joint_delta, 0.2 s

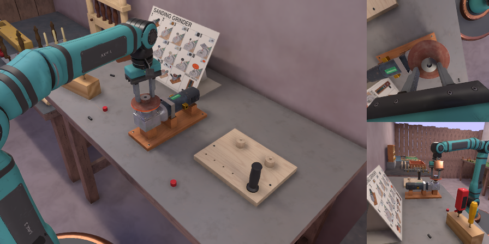R joints -50 -7 105 0 82 -63, 398 397 176, -1 -1 -100, -92 -39 1, 45. Base. Camera 341 -538 810, 16 76 -63, 98 -20 0

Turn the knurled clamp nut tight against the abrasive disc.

R500520481500496501499 B500500500
